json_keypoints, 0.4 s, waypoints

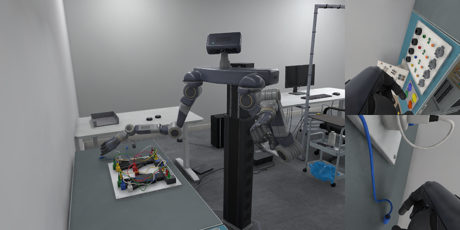R 549 -594 802, 43 -67 -61, 84 54 0, 10, tips 15 29 124, 15 64 125, 6 43 74, -10 41 65, -21 39 59. L 321 447 1075, 20 61 -77, -95 31 0, 11, tips 15 -28 124, 15 -66 126, 6 -43 74, -10 -40 66, -22 -39 60. Base. Camera 1158 919 1451, -61 -76 -25, -77 63 -4
{"right": {"points": [496.9, -514.1, 874.7, 536.4, -602.0, 801.7, 561.5, -585.7, 801.8], "thumb": [15.5, 28.8, 124.0], "index": [15.4, 64.4, 125.4], "middle": [6.4, 43.2, 73.9], "ring": [-9.5, 40.6, 65.4], "little": [-21.2, 39.2, 59.4]}, "left": {"points": [296.6, 373.9, 1166.9, 306.0, 452.0, 1075.0, 335.6, 442.3, 1075.1], "thumb": [15.1, -28.2, 124.1], "index": [15.1, -65.6, 125.7], "middle": [6.4, -43.2, 74.1], "ring": [-10.1, -40.3, 66.2], "little": [-21.5, -39.4, 59.7]}, "base": [0.0, 0.0, 0.000]}

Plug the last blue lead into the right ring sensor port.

{"right": {"points": [513.9, -544.8, 872.5, 544.3, -610.2, 775.6, 567.6, -594.4, 776.3], "thumb": [14.5, 29.5, 124.6], "index": [14.9, 64.0, 125.9], "middle": [6.3, 43.2, 74.0], "ring": [-9.5, 40.5, 66.1], "little": [-21.0, 39.2, 59.4]}, "left": {"points": [297.0, 373.1, 1167.1, 306.3, 451.3, 1075.2, 336.0, 441.6, 1075.3], "thumb": [15.1, -28.8, 124.3], "index": [14.6, -65.7, 125.7], "middle": [6.3, -43.3, 74.3], "ring": [-10.1, -40.4, 66.5], "little": [-21.0, -39.5, 59.1]}}
